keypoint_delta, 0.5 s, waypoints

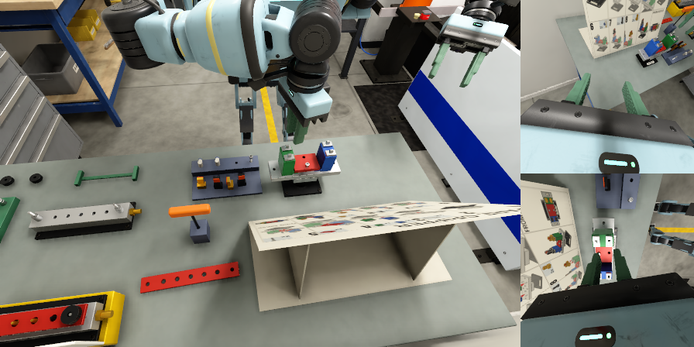R 81 381 367, 0 100 -1, -36 1 93, 24. L 443 336 509, -36 64 -68, -89 0 46, 58. Base. Camera 566, 2 82 57, 100 -2 0

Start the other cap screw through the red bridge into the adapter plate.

R430526531519501518479499486 L500500500 B500500500
